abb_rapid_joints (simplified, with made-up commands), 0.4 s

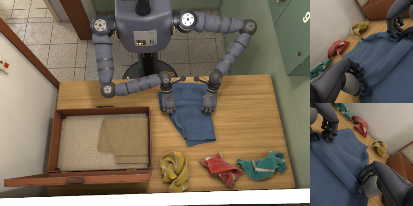R joints 67 3 -92 104 29 -93 90, 430 121 31, 0 0 -100, 98 17 0, 21, tips 16 31 124, 21 68 125, 3 66 126, -13 67 122, -28 68 110. L joints 63 84 -88 124 49 -40 41, 444 321 32, 0 0 -100, -96 28 0, 19, tips 16 -30 124, 22 -64 125, 5 -64 125, -13 -66 122, -28 -70 110. Torso joints 653. Base. Camera 915 16 1402, -35 1 -94, 7 100 -2
T_ROB_R: MoveAbsJ [66.5,2.5,-92.3,104.1,29.2,-93.0,89.6], v10, fine, tool0;
T_ROB_R: g_MoveTo 20.8;
T_ROB_R: Set_thumb [15.6,31.2,123.9];
T_ROB_R: Set_index [21.1,68.3,125.3];
T_ROB_R: Set_middle [3.5,65.7,126.0];
T_ROB_R: Set_ring [-13.3,67.4,122.4];
T_ROB_R: Set_little [-28.5,68.3,109.9];
T_ROB_L: MoveAbsJ [63.5,83.7,-87.8,124.1,48.9,-40.4,41.1], v10, fine, tool0;
T_ROB_L: g_MoveTo 19.0;
T_ROB_L: Set_thumb [15.8,-30.1,124.0];
T_ROB_L: Set_index [22.5,-64.1,125.4];
T_ROB_L: Set_middle [4.9,-64.3,124.9];
T_ROB_L: Set_ring [-13.3,-66.5,122.1];
T_ROB_L: Set_little [-28.3,-69.6,110.0];
Set_torso [652.5];
Set_base [0.0,0.0,0.0];

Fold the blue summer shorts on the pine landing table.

T_ROB_R: g_MoveTo 44.2;
T_ROB_R: Set_thumb [13.9,13.7,124.1];
T_ROB_R: Set_index [21.1,72.3,125.3];
T_ROB_R: Set_middle [3.9,71.8,125.6];
T_ROB_R: Set_ring [-12.3,72.4,121.3];
T_ROB_R: Set_little [-27.5,74.3,108.9];
T_ROB_L: MoveAbsJ [63.4,83.7,-87.9,124.0,48.9,-40.4,41.1], v10, fine, tool0;
T_ROB_L: g_MoveTo 45.0;
T_ROB_L: Set_thumb [14.4,-13.7,123.2];
T_ROB_L: Set_index [20.2,-73.0,125.3];
T_ROB_L: Set_middle [4.3,-72.4,124.8];
T_ROB_L: Set_ring [-12.3,-72.5,121.1];
T_ROB_L: Set_little [-27.3,-74.6,109.0];
Set_base [0.1,0.0,0.0];
